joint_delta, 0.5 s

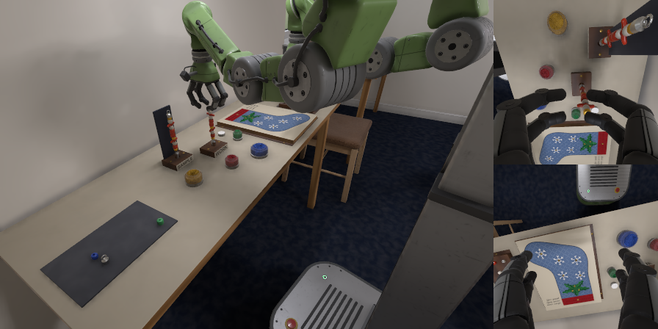R joints 8 -28 88 58 105 165 7, 451 -248 206, 0 0 -100, 0 100 0, 126, tips 18 -74 147, 18 74 147, -18 74 147, -18 -74 147. L joints -15 18 46 50 118 151 -40, 578 60 183, 0 0 -100, 99 11 0, 26, tips 18 21 130, 18 -21 131, -18 -21 130, -18 21 131. Torso joints 739. Base. Camera -62 567 495, 57 -61 -55, -74 -67 -2

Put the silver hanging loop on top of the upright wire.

R499502498500500499501500 L623269645585490507304501t500501500i500499500m500501500r500500500 B500500500
